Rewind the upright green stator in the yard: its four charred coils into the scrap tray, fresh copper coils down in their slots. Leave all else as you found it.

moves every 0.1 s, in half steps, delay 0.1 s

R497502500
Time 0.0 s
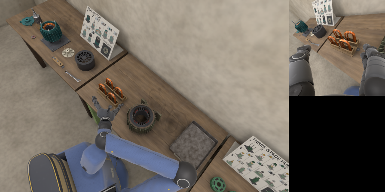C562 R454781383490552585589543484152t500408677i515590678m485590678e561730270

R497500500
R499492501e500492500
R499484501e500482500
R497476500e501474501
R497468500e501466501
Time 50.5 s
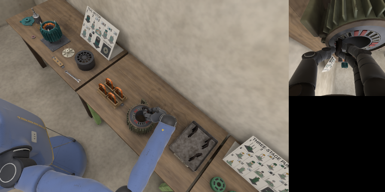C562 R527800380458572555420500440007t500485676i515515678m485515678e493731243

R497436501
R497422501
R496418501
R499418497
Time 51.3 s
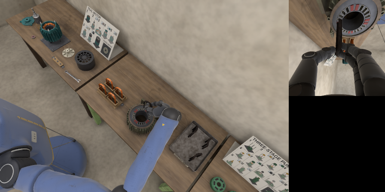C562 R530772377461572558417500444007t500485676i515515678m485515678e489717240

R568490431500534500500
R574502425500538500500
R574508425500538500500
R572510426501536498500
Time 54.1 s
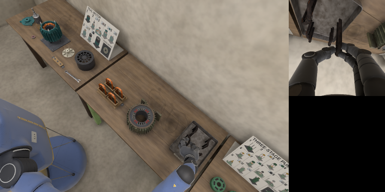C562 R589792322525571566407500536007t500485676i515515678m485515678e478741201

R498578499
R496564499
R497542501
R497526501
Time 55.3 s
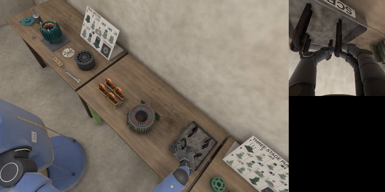C562 R590811322526570566407500536019t500478676i515520678m485520678e478747200

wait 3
Ri500501500
hold
hold
R497486501
R497472501
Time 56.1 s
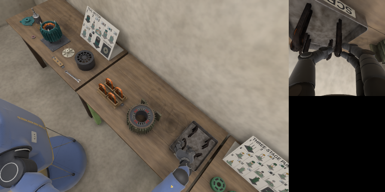C562 R590811322526570566407500536025t500476676i515523678m485523678e478747200

R496448501
R492430504t500502500i500497500m500498500
R480424514497496501500t500503499i500498500m500497499e501462509
R463432527494490500500t500502500i500498500m500498500
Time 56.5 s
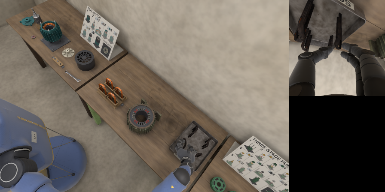C562 R588798323525570567407500536022t500477676i515522678m485522678e478742200

R439452544488484498500t500503499i500498499m500497499
R422470557484480496500t500499500i500501500m500501500
R409486567482478496500t500503499i500498499m500498499
R407492568482476498500t500505499i500496499m500496499
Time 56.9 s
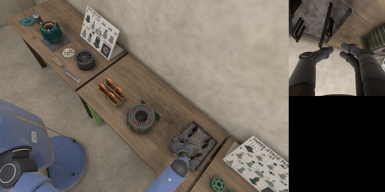C562 R576791331520575563403504525020t500478676i515521677m485520678e479736204

R407496568482476498500t500507498i500495499m500495499e513468535
R407494568484476498500t500504499m500496499e513464539
R407494568484476498500t500495501i500503501m500503501
R408494566482476498500t500494502
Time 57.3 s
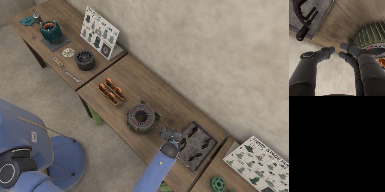C562 R557790345512582556401509508010t500484674i515517676m485516677e481729211

R406494570482476496500
R407494568484478496500i500501501e517462559
R405496568484476498500
R408494566482476498500
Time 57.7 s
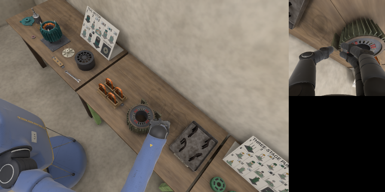C562 R538789359506588548401512491019t500479676i515521678m485520678e484722222

R407496568482476498500
R407494568484478496500e514460579
R405496567484478496500e510458583
R407496568482478498500e502440588
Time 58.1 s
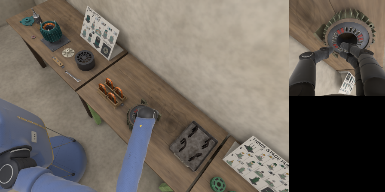C562 R519788372502593537404512473019t500478676i515520678m485520678e487714238

R407496568482476498500e495428596
R407494568482476496500e491434599
R408496566484478496500e484432601
R407498568484478498500e476426606
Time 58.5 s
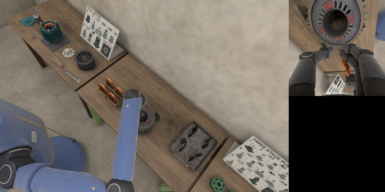C562 R499788386499597526411511456019t500478676i515520678m485520678e485699259

R408494566484478498500e475436610
R405496567482476496500e473448614
R405496567482476496500e459434619
R407498568484478496500e450434618
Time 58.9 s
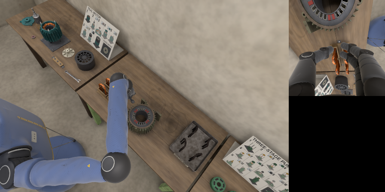C562 R478787401498599512421506440019t500478676i515520678m485520678e478685283

R409504567484478496500e456456616
R414520560486480497500e465482613
R437536545490486498500
R460548528494490500500
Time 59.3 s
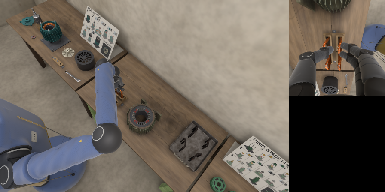C562 R463789412500600502429502430019t500478676i515520678m485520678e471679304

R481546512
R492534505
R496518501500500500500
hold
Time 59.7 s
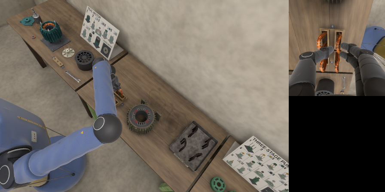C562 R459798414499600500431500427019t500478676i515520678m485520678e472683309

hold
hold
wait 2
R500500500
hold
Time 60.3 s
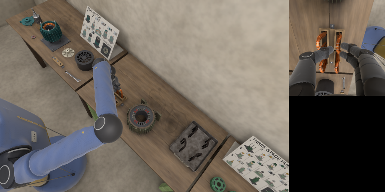C562 R459798414499600500431500427019t500478676i515520678m485520678e472683309

R498502499
hold
hold
R498508499
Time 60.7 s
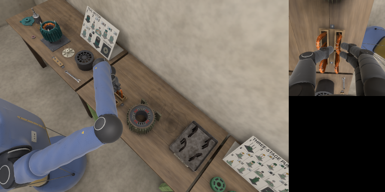C562 R460798414499600500431500427019t500478676i515520678m485520678e472683309

R498520499
R498534499501500498500
R497542501
R497538501
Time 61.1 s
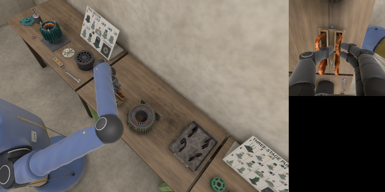C562 R460803414500600500431500427019t500478676i515520678m485520678e474687310

R497528501e504510508
R498514499
R498506499
hold
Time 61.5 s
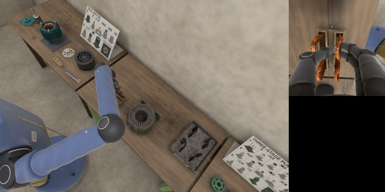C562 R460808414500600500431500427019t500478676i515520678m485520678e474688310

Rt500503500i500496500m500497500
Rt500504500i500495500m500496500
R497500501t500504500i500495500m500496500
Rt500504500i500495500m500496500
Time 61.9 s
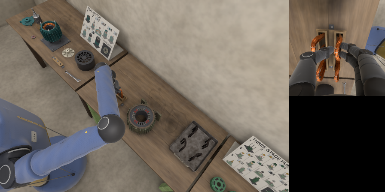C562 R460808414500600501431501427014t500481676i515517678m485517678e474688310

Rt500499500i500500499m500496500
Rt500503499i500496499m500498500
Rt500511495i500491496m500493497
Rt500519492i500486495m500488495
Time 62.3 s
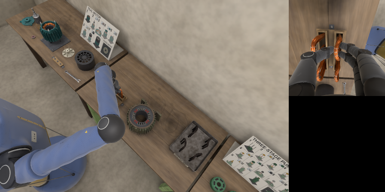C562 R460808414500600501431500427012t500481677i515516678m485515678e474688310

Rt500520491i500485494m500486494
Ri500484494m500486494
hold
hold
R497488501
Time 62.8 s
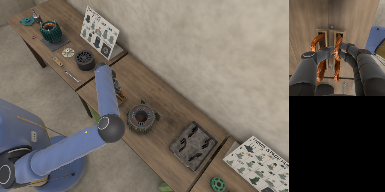C562 R460808414500600500431500427009t500483676i515515678m485515678e474688310

R497474501
R497448501
R499428502498500499500
R499406502
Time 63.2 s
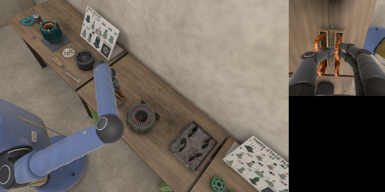C562 R460798414500600500431500427009t500483676i515515678m485515678e472683309

R499396502e464442489
R507390498e449424483
R519398490e441418481
R544416478e457440472
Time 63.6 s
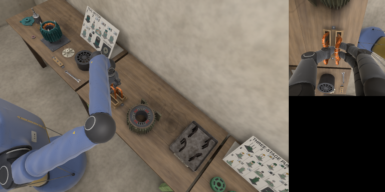C562 R462777413500600500431500427009t500483676i515515678m485515678e462668305

R569438468e481466465
R587462459e498486465
R593476455e503494467
R596486452e507500470
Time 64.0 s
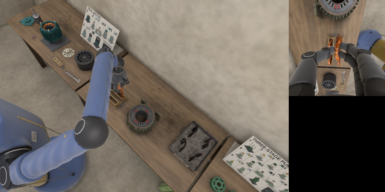C562 R479767405500600500431500427009t500483676i515515678m485515678e460664297

R598490453e507502475
R596490454498498499500
R596490454
R596490454
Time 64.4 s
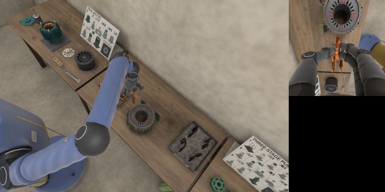C562 R500765395499600500432499427009t500484676i515515678m485515678e462665292

R593492455
R590496456
R583504460e508508496
R560524471e514516497
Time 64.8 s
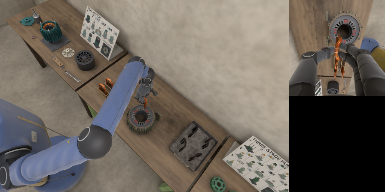C562 R521765385499600500432499427009t500484676i515515678m485515678e464666290

R534540483e518522496
R515542495e517522495
R503530499
R495514502501500498500
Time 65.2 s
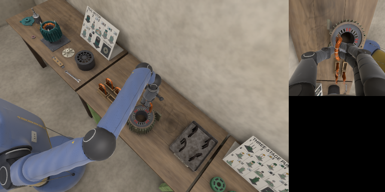C562 R525772384499600499432499427009t500484676i515515678m485515678e467670290

hold
hold
Rt500518492m500485493
hold
hold
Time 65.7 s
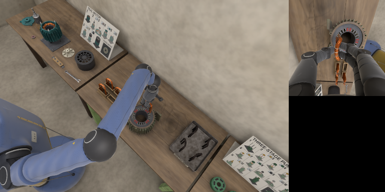C562 R524773384500600500432500427009t500483676i515515678m485514678e468671289

R499508497500502500500
R498518495497502501500
R498524495497504503500
R499524497
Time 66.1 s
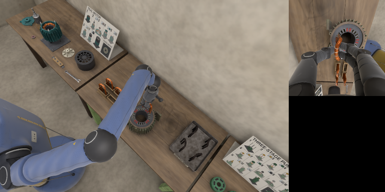C562 R524775383499600499431498427009t500483676i515515678m485514677e469672290

R499522497
R496522499
R496520501
R497522501
